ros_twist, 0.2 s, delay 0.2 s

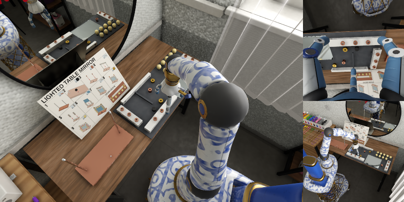R 292 -314 176, -1 2 -100, 71 71 1, 128, tips 0 -72 147, 62 36 147, -62 36 147. Base. Camera 198 124 905, 20 -47 -86, -92 -40 0

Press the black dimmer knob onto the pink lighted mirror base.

twist: {linear: {x: 0.129, y: 0.009, z: -0.171}, angular: {x: 0.00, y: -0.02, z: -0.04}}
gripper: {position: 0.103}
thumb: {thumb_x: 0.000, thumb_y: 0.015, thumb_z: 0.000}
index: {index_x: -0.024, index_y: -0.014, index_z: 0.000}
middle: {middle_x: 0.024, middle_y: -0.014, middle_z: 0.000}
cmd_vel: {linear: {x: 0.000, y: 0.000}, angular: {z: 0.00}}
